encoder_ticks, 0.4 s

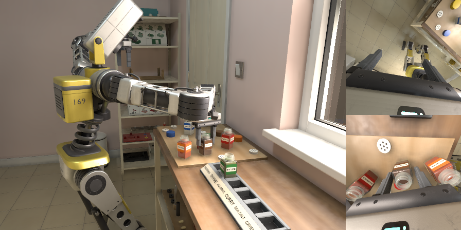R joints 74 76 -78 120 -95 89 -38, 362 -320 70, 0 0 -100, -99 14 0, 58. L joints 158 60 -113 114 -45 110 -124, 280 259 360, 0 0 -100, 0 -100 0, 110. Torso joints 412. Base. Camera -340 -1083 452, 56 79 -25, 82 -58 0
2894,2908,1161,3410,970,3062,1614,58,3848,2730,757,3348,1539,3302,634,110,412,0,0,2048

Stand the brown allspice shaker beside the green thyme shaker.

2890,2908,1159,3409,966,3056,1614,58,3848,2730,757,3348,1539,3302,634,110,412,0,0,2048
